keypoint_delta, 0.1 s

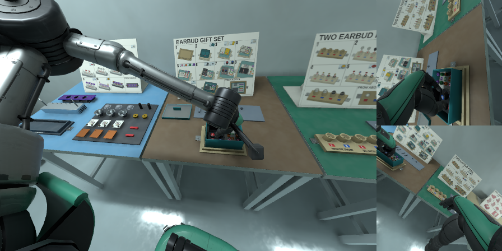R 470 186 -43, 0 100 0, 15 0 99, 96, tips 15 -12 123, 21 106 124, 4 106 125, -13 107 122, -28 104 102. L 92 350 289, -26 93 26, -80 -6 -59, 13, tips 15 -28 125, 15 -67 126, 7 -44 69, -10 -41 61, -22 -40 55. Base. Camera 421, -6 72 69, 100 8 0

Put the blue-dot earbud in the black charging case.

R500500500t500500500i500500500m500500500r500500500l500500500 L501476499504501502497500497t500500500i500502500m500501503r500500501l500500503 B500500500
